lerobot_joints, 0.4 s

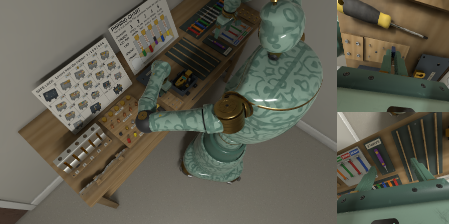R joints 119 69 -118 126 -116 97 -144, 370 -305 1048, 0 0 -100, 17 99 0, 83. L joints 70 38 -84 105 101 -104 8, 432 158 909, 0 0 -100, 100 -2 0, 9. Torso joints 377. Base. Camera 28 653 1950, 25 -37 -89, -78 -63 4
{"right_j1.pos": 118.9, "right_j2.pos": 68.5, "right_j3.pos": -117.5, "right_j4.pos": 126.3, "right_j5.pos": -115.8, "right_j6.pos": 97.1, "right_j7.pos": -144.1, "right_grip.pos": 75, "left_j1.pos": 70.0, "left_j2.pos": 37.7, "left_j3.pos": -83.7, "left_j4.pos": 104.7, "left_j5.pos": 101.0, "left_j6.pos": -104.1, "left_j7.pos": 8.0, "left_grip.pos": 9, "t1.pos": 377.4, "forward.pos": 0.0, "left.pos": 0.0, "turn_left.pos": 0.0}

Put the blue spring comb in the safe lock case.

{"right_j1.pos": 118.9, "right_j2.pos": 68.5, "right_j3.pos": -117.5, "right_j4.pos": 126.4, "right_j5.pos": -115.8, "right_j6.pos": 97.1, "right_j7.pos": -144.1, "right_grip.pos": 75, "left_j1.pos": 74.3, "left_j2.pos": 38.6, "left_j3.pos": -83.7, "left_j4.pos": 107.1, "left_j5.pos": 106.5, "left_j6.pos": -107.2, "left_j7.pos": 10.8, "left_grip.pos": 6, "t1.pos": 377.4, "forward.pos": 0.0, "left.pos": 0.0, "turn_left.pos": 0.0}
